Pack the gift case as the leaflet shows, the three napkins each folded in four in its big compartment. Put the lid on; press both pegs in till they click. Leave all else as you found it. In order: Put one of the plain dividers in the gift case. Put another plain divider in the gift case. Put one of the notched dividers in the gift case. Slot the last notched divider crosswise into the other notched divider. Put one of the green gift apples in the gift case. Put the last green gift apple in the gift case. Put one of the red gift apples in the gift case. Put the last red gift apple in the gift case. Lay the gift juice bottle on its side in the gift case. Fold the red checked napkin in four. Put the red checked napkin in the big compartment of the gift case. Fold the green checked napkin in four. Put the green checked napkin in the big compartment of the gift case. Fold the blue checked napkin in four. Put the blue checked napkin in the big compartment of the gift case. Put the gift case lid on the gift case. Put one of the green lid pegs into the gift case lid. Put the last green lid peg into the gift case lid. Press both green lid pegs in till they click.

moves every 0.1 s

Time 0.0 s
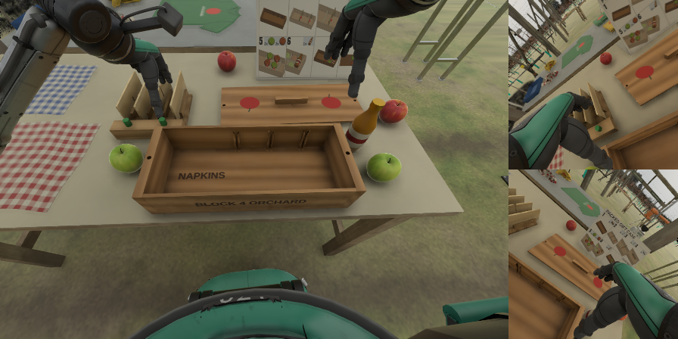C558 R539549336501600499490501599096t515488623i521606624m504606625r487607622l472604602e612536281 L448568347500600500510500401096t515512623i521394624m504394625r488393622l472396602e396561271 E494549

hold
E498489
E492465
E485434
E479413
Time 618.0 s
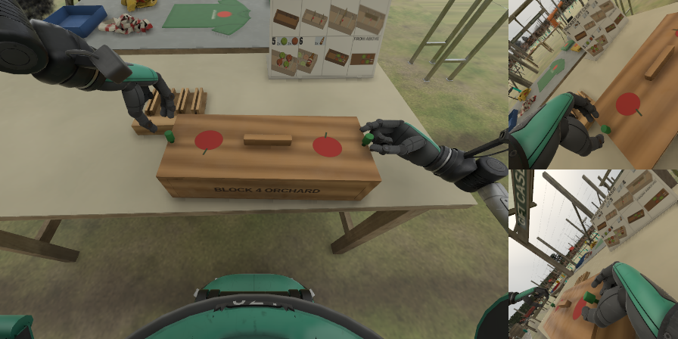C556 R567579327400500492492500600025t515519624i515574625m507544574r490540566l479539559e611576224 L451566330500600500465500406031t515476624i524430625m507431625r490460566l479461559e376528255 E500549

R506485501500501498500
R506485501500501496500
R505485501501501493500
R503486501501500489500
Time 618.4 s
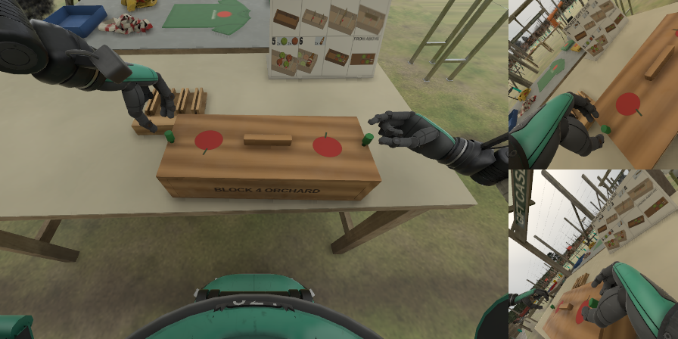C556 R569574328400505493493500600025t515519624i515575625m507544574r490540566l479539559e614572223 L451566330500600500465500406031t515476624i524430625m507431625r490460566l479461559e376528255 E500549

R502487501501501486500
R501487502501501484500
R500487502501501483500e517471500
R500487502501501482500
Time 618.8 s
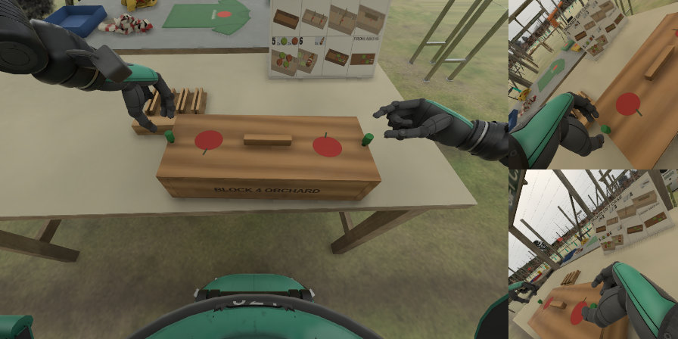C556 R569569329404526494494500600025t515519624i515575625m507544574r490540566l479539559e620563223 L451566330500600500465500406031t515476624i524430625m507431625r490460566l479461559e376528255 E500549

R500488501500501482500
R500488501501501483500
R499489501501501483500
R498490501501501483500
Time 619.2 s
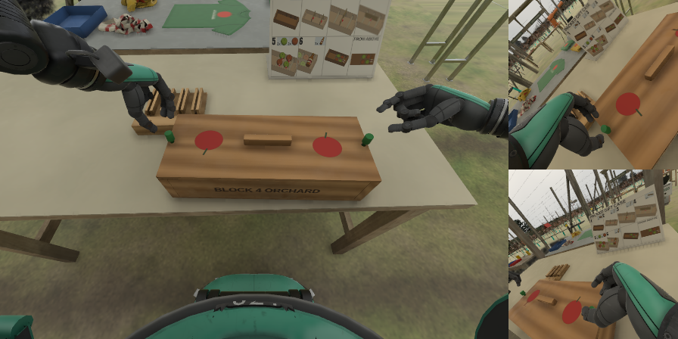C556 R570566329413549496495500600025t515519624i515575625m507544574r490540566l479539559e624553224 L451566330500600500465500406031t515476624i524430625m507431625r490460566l479461559e376528255 E500549

R498491501501500483500
R497493500502499483500
R497496499501499482500
R496497499501499482500
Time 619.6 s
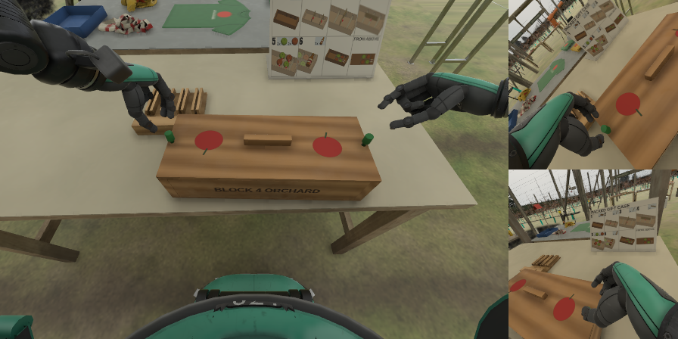C556 R569564329427568496494500600025t515519624i515575625m507544574r490540566l479539559e627546226 L451566330500600500465500406031t515476624i524430625m507431625r490460566l479461559e376528255 E500549

R496497499501498483500
R495497499502498483500
R495498498501498483500
R495498498501498483500
